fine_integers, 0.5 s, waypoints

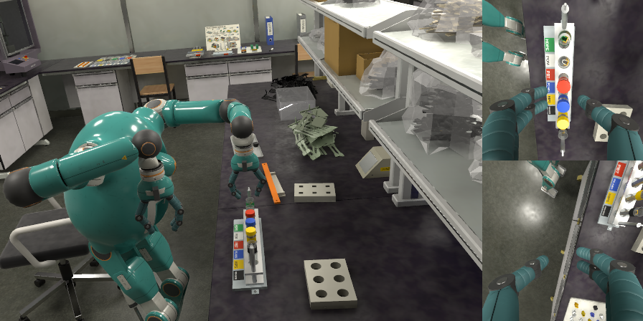R 360 -399 1100, 0 0 -100, 85 53 0, 42, tips 0 -30 146, 12 29 146, -12 29 147. L 488 -51 1017, 0 0 -100, 97 25 0, 45, tips 0 32 145, 12 -30 147, -12 -30 146. Base. Camera 876 -1224 1702, -29 86 -42, 95 29 -8
36010,-39878,110007,15261,27431,-8,4218,0,-3019,14556,1151,2876,14613,-1151,2943,14673,48825,-5096,101653,-19174,-24845,-8,4476,0,3154,14499,1152,-3033,14664,-1151,-3030,14637,0,0,0

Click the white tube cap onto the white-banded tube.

35950,-39817,110052,15252,27422,-15,4190,0,-2942,14528,1151,2886,14607,-1152,2934,14679,48759,-5059,101697,-19183,-24854,-4,4499,0,3169,14497,1152,-3095,14659,-1151,-3052,14631,-2986,7583,-17
